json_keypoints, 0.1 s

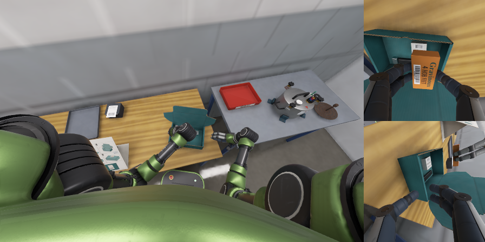R 420 -184 122, 17 85 -50, 10 49 87, 21, tips 0 -20 146, 12 18 147, -12 18 147. L 398 71 163, 28 -4 -96, 3 100 -4, 40, tips 0 28 145, 12 -29 146, -12 -29 146. Base. Camera 96 7 952, 46 6 -89, 12 -99 0
{"right": {"points": [399.3, -285.9, 182.2, 417.9, -194.0, 104.6, 422.1, -174.1, 140.0], "thumb": [0.0, -19.6, 145.6], "index": [11.5, 18.3, 146.5], "middle": [-11.5, 18.2, 146.7]}, "left": {"points": [363.9, 76.0, 278.1, 398.8, 100.8, 162.1, 397.1, 40.9, 164.3], "thumb": [0.0, 28.3, 145.2], "index": [11.5, -29.1, 146.2], "middle": [-11.5, -28.5, 146.4]}, "base": [0.0, 0.0, 0.000]}

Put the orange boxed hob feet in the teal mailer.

{"right": {"points": [398.7, -286.2, 182.3, 417.5, -194.2, 104.8, 421.6, -174.3, 140.1], "index": [11.5, 17.6, 146.5], "middle": [-11.5, 18.5, 146.8]}, "left": {"points": [378.5, 11.2, 260.9, 415.7, 26.0, 145.6, 413.2, -19.0, 147.8], "thumb": [0.0, 19.5, 143.1], "index": [11.5, -21.8, 145.0], "middle": [-11.5, -18.5, 144.4]}, "base": [0.0, 0.1, 0.000]}
